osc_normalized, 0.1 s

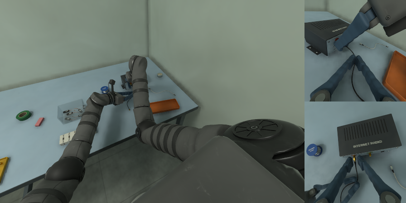R 712 -292 49, 50 1 -86, -12 -99 -8, 15. L 651 -269 27, 21 -89 -40, -95 -29 14, 0. Camera 87 -44 577, 57 -38 -72, -56 -83 0

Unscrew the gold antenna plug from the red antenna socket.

[0.000, 0.002, 0.003, 0.086, -0.007, -0.009, 0.76, 0.000, 0.000, 0.000, 0.000, 0.000, 0.000, 1.00]
